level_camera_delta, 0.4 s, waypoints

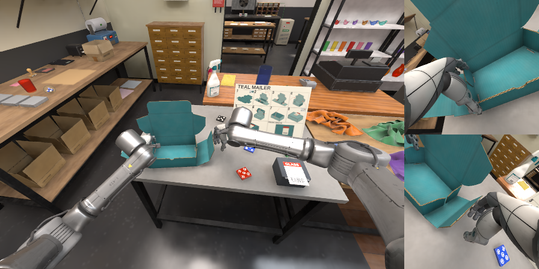R 86 569 544, -3 99 -12, -35 10 93, 40, tips 14 23 134, 25 78 135, 6 79 135, -11 79 131. L -245 595 510, 4 100 5, 16 4 -99, 104, tips 11 -3 136, 25 -128 124, 7 -139 122, -11 -129 121. Base. Head 3 42. Camera 664, 0 68 74, 100 0 0

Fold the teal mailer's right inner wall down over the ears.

R473479501502454491499t499500500i500500500r500499500 L500510500494500498495t501494501i500500500m500510506r500500500 B500500500
